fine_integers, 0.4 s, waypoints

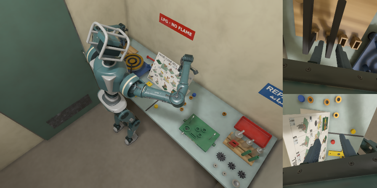R 415 -379 1173, 0 0 -100, -95 -33 0, 46. L 507 495 958, -7 0 -100, -1 -100 0, 31. Base. Camera -353 -753 2153, 37 42 -83, 73 -69 -2
41490,-37918,117330,-25588,18223,-78,4629,50657,49497,95791,31395,-145,-1109,3070,0,0,0

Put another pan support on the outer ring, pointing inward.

41501,-37896,117337,-25589,18223,-78,4629,50653,49504,95776,31397,-143,-1104,0,-11,-4,0
